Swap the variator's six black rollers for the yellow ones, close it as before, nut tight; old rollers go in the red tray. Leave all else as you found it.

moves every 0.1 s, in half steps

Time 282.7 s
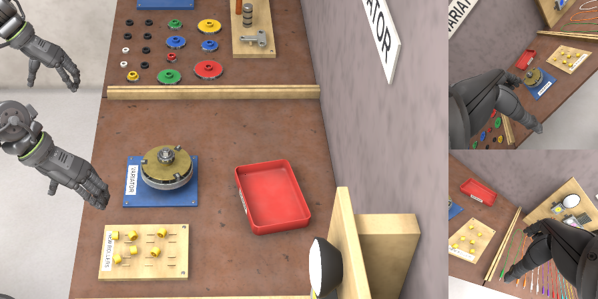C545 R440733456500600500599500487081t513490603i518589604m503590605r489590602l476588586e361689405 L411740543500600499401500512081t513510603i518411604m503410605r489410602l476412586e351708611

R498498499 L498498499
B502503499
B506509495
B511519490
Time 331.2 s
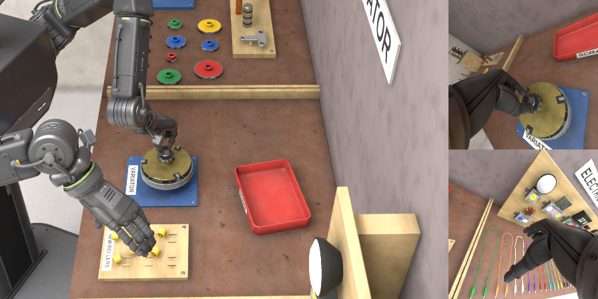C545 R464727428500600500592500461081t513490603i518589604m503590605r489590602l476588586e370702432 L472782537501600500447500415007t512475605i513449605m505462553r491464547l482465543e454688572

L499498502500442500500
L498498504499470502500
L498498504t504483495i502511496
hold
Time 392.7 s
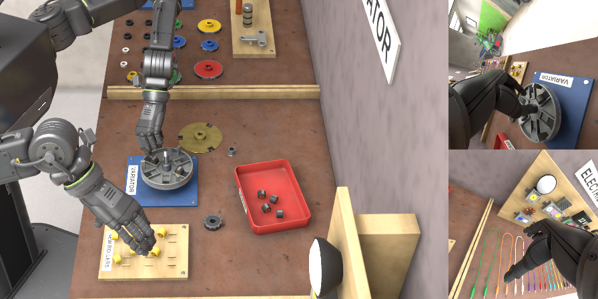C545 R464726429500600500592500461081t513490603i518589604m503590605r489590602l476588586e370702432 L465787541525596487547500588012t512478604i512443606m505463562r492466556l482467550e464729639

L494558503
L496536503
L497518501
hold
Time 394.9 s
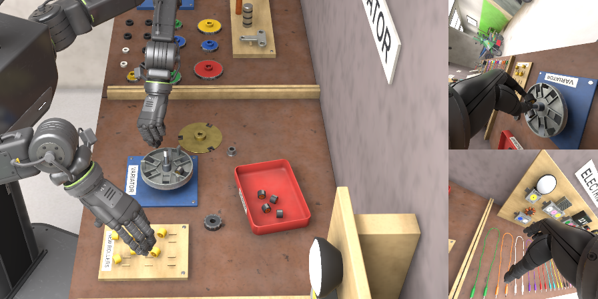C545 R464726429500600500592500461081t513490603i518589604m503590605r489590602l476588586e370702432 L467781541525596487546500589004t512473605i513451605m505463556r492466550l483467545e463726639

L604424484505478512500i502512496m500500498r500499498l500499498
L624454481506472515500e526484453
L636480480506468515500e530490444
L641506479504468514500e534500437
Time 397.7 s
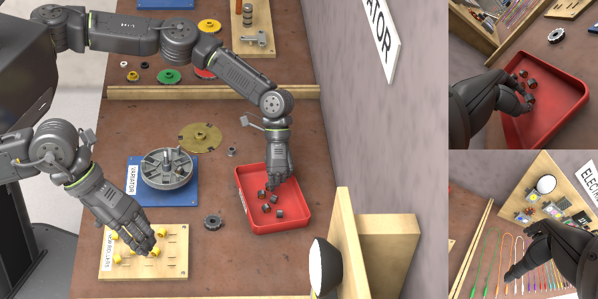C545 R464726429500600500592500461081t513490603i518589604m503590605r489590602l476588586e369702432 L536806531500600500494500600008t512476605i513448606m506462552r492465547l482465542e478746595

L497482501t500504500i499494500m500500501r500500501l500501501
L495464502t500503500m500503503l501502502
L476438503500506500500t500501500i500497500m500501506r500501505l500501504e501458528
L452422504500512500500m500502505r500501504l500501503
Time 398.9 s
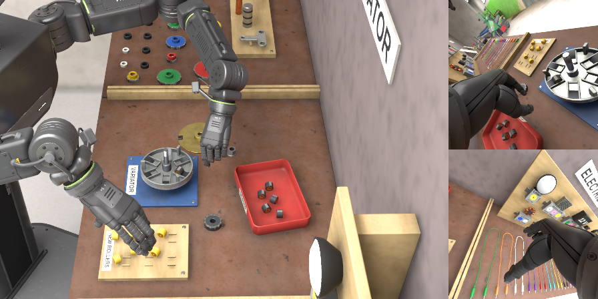C545 R464726429500600500592500461081t513490603i518589604m503590605r489590602l476588586e369702432 L496785532501600500532500595012t512478605i513443606m506464562r492466555l482467550e474731618

L375514508499536502500e493500521
L399528507499530502500
L434540505
L464548503
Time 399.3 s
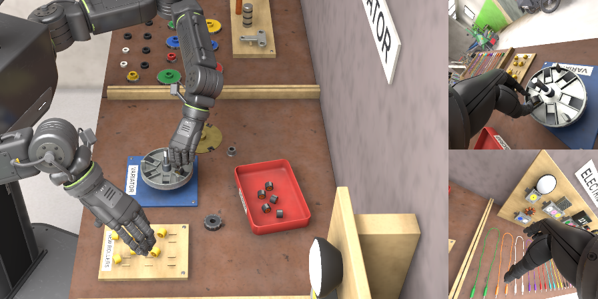C545 R464726429500600500592500461081t513490603i518589604m503590605r489590602l476588586e369702432 L481790533500600500546500589012t512478605i513443606m506464562r492466555l482467550e473731622

L486542501
L495530502500502500500
L497516501
hold
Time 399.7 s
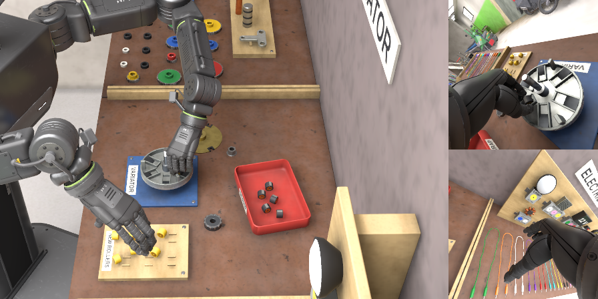C545 R464726429500600500592500461081t513490603i518589604m503590605r489590602l476588586e369702432 L480795533500600500547500588012t512478605i513443606m506464562r492466555l482467550e473734621

hold
hold
Lt500497500i500505500
L499500502t500495500i500507500
Lt500495500i500508500
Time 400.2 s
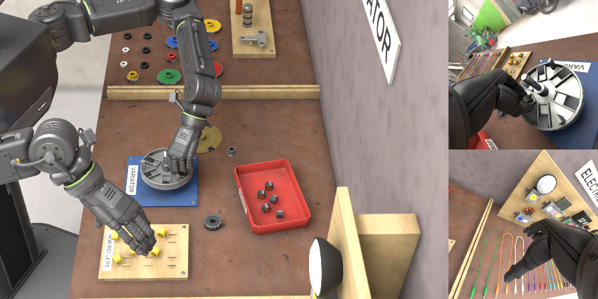C545 R464726429500600500592500461081t513490603i518589604m503590605r489590602l476588586e369702432 L480795533500600500547500588007t512475605i513448606m506464563r492466555l482467550e473734621

Lt500495500i501508500
Lt500499500i501506499
Lt501494498i502508497m500500499
Lt501489496i502512495m500500497r500500497l501500498
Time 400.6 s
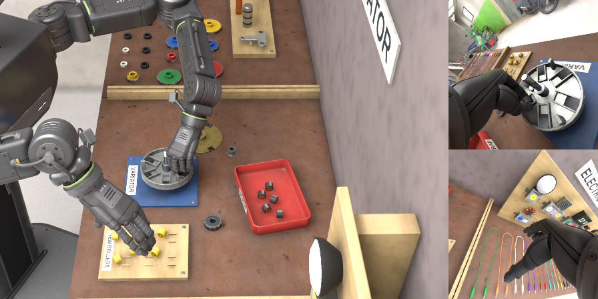C545 R464726429500600500592500461081t513490603i518589604m503590605r489590602l476588586e369702432 L480795533500600500547500588004t513474605i513450606m506464562r492466555l482467550e473734621

L499498502t501487495i502514494
L499486502t501488496m500500497
L504472502m500500497r499500498l500500498
L524462502500498500500r499500498
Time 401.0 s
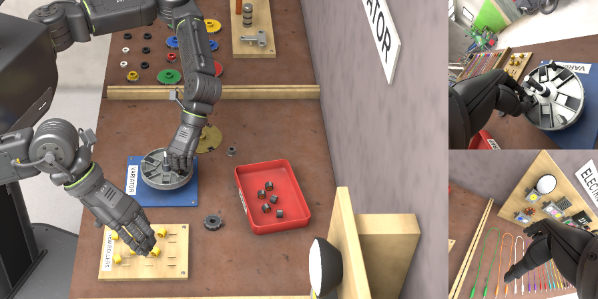C545 R464726429500600500592500461081t513490603i518589604m503590605r489590602l476588586e369702432 L480793533500600500547500588004t513473604i513451606m506463558r492466552l482467547e473734621

L551460503500496500500m500500497r500500498l500500498
L584472504500492500500e507496479
L611484505500490500500m500500497r500500498l500499498e511504467
L626498507500490500500e514508453
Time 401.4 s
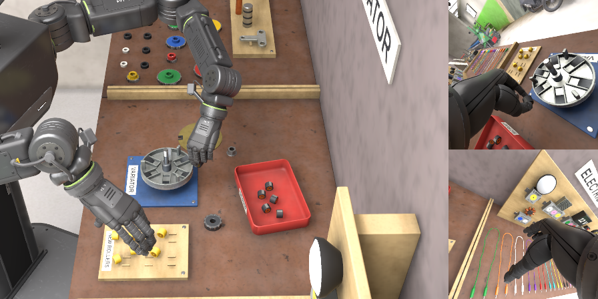C545 R464726429500600500592500461081t513490603i518589604m503590605r489590602l476588586e369702432 L494788533500600500544500590004t513473604i513451606m506463555r492466550l482466545e474733619

L633510506500490500500
L633522506500488500500m500499498r500499498l500499498
L629534506501488498500
L615550506499490497500
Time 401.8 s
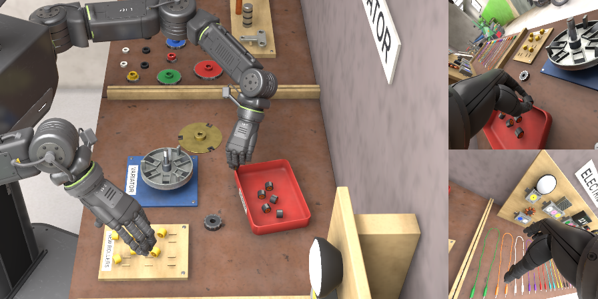C545 R464726429500600500592500461081t513490603i518589604m503590605r489590602l476588586e370702432 L516792534499600500538500592004t513473604i513451606m506462553r492465548l482465543e477737609

L599564506499492497500
L566568504499494497500i502512496r500499499
L537564504
L512548502
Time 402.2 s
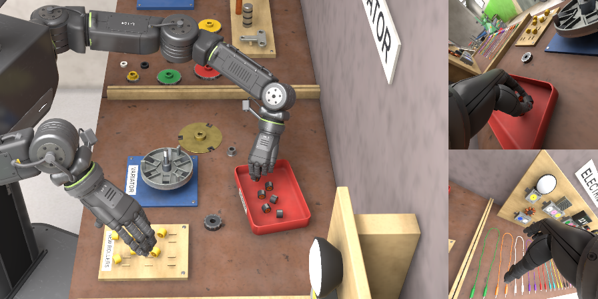C545 R464726429500600500592500461081t513490603i518589604m503590605r489590602l476588586e369702432 L527803534499600500535501594004t513473604i513451606m506462553r492464547l482465543e478745596

L502532501
L499518502
Le499500488
hold
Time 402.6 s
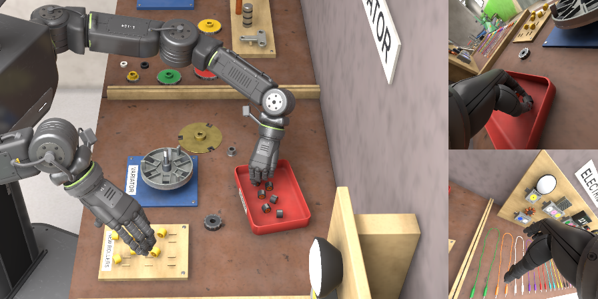C545 R464726429500600500592500461081t513490603i518589604m503590605r489590602l476588586e369702432 L527806534500600500535500594004t513473604i513451606m506462553r492464547l482465543e478748595

hold
hold
hold
L497498501t501494498i501507498
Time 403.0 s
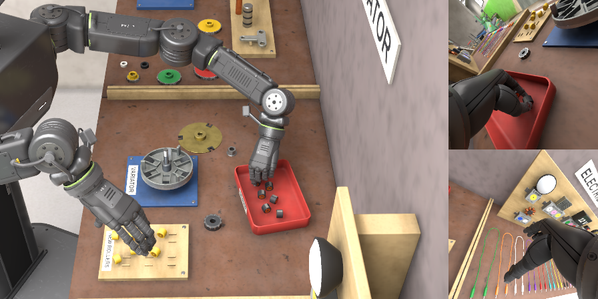C545 R464726429500600500592500461081t513490603i518589604m503590605r489590602l476588586e369702432 L527806534500600500535500594004t513473604i513451606m506462553r492464547l482465543e478747594

L497496501t499500500i500501500
Lt500501500i500499500
Lt500501500i500498500
Lt501502500i500498500
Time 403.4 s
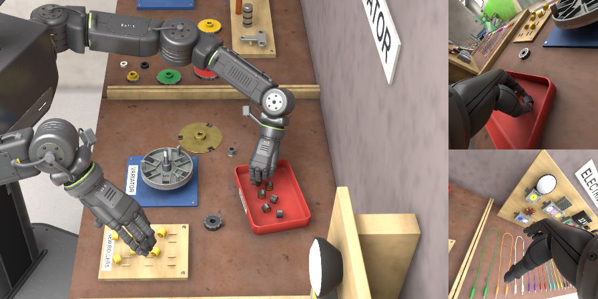C545 R464726429500600500592500461081t513490603i518589604m503590605r489590602l476588586e369702432 L527806534500600500535500594007t512475604i513448606m506462553r492464547l482465543e478747595

L496496503t500503500i499497500
L496482503t500504500i499494499m500501504r500500502l500501503
L494464499t500502500i500495499r500501503
L476440485500508500500m499501506r500502506l501502505
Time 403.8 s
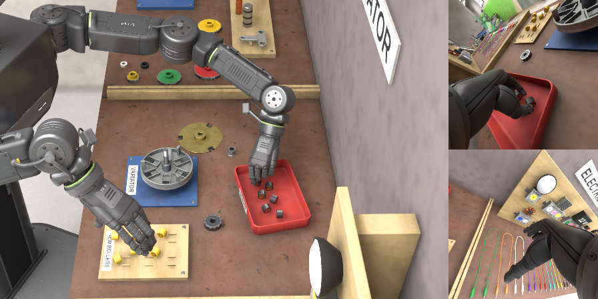C545 R464726429500600500592500461081t513490603i518589604m503590605r489590602l476588586e369702432 L527802534500600500535500594013t512479604i513443605m506463556r492465549l482466545e478745595

L454424468500516500500i500499500r500500504l500500503
L427424449500526500500m500500505r500500502l500500502
Re504500500 L408434434500534500500r500500502l500500501e501460489
L395448425500540500500i500501500m500500502l500500501e499464477
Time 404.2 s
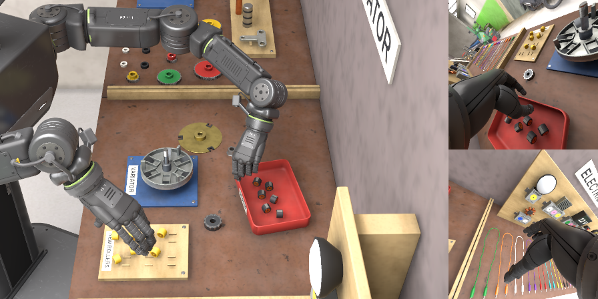C545 R464726429500600500592500461081t513490603i518589604m503590605r489590602l476588586e369702432 L516791525500600500548500587013t512479604i513442605m506464562r492466553l482467548e478739597

L389460419500542500500m500500501
L386470416500544500500r500500502l500500501
L385476415499544502500l501501501
L382482416501544503500e494492431
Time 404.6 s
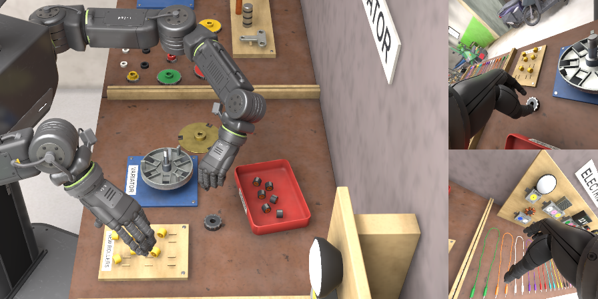C545 R464726429499600500592500461081t513490603i518589604m503590605r489590602l476588586e370702432 L498786511501600500568500573013t512479604i513443605m506464562r492466555l482467550e478735591

L382488416499542502500e492494427
L384494417499542502500e487496418
L384498417499544502500
L385504415500544500500
